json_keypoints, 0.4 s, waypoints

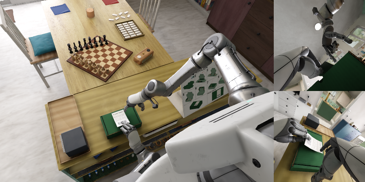R 522 -77 849, -1 -1 -100, 40 91 -2, 60, tips 10 -1 134, 16 103 135, 7 47 80, -11 43 72. L 470 15 837, 91 28 -30, -31 0 -95, 0, tips 18 -46 134, 18 -57 135, 7 -48 68, -11 -47 60. Base. Camera 73 176 1779, 50 -29 -82, -43 -90 6
{"right": {"points": [523.9, -74.9, 968.9, 506.3, -113.1, 849.6, 538.4, -40.2, 848.1], "thumb": [10.2, -0.7, 133.9], "index": [16.0, 103.3, 135.5], "middle": [7.1, 47.0, 80.3], "ring": [-10.8, 43.1, 71.7]}, "left": {"points": [359.8, -18.3, 872.6, 466.5, 14.7, 827.6, 472.7, 14.7, 846.6], "thumb": [17.8, -45.9, 133.7], "index": [18.1, -56.7, 134.8], "middle": [7.1, -48.4, 68.1], "ring": [-10.7, -46.8, 60.5]}, "base": [0.0, 0.0, 0.000]}

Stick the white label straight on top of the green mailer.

{"right": {"points": [535.4, -36.4, 954.1, 518.1, -74.5, 834.8, 550.3, -1.8, 833.5], "thumb": [10.0, -0.7, 133.9], "index": [15.9, 103.3, 135.5], "middle": [7.1, 47.0, 80.4], "ring": [-10.9, 43.1, 71.8]}, "left": {"points": [359.7, -17.6, 872.6, 466.4, 15.4, 827.6, 472.6, 15.4, 846.6], "thumb": [19.8, -64.9, 125.7], "index": [21.7, -38.8, 126.8], "middle": [7.1, -48.3, 67.9], "ring": [-10.7, -46.4, 60.5]}}
